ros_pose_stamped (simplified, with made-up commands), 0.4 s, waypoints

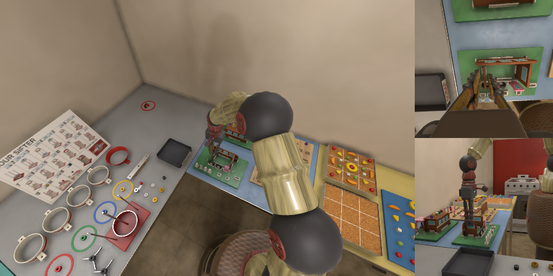R 565 277 99, -1 -1 -100, -26 -97 1, 19. Base. Camera 51 211 934, 57 12 -81, 21 -98 0
pose: {position: {x: 0.5647, y: 0.2771, z: 0.0990}, orientation: {x: 0.992, y: -0.129, z: -0.003, w: 0.004}}
gripper: {position: 0.0186}
base: {forward: 0.0000, left: 0.0000, turn_left: 0.000}

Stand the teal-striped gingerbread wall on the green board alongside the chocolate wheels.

pose: {position: {x: 0.5564, y: 0.2283, z: 0.1500}, orientation: {x: 0.977, y: -0.214, z: -0.002, w: 0.000}}
gripper: {position: 0.0200}
base: {forward: 0.0001, left: 0.0000, turn_left: 0.000}
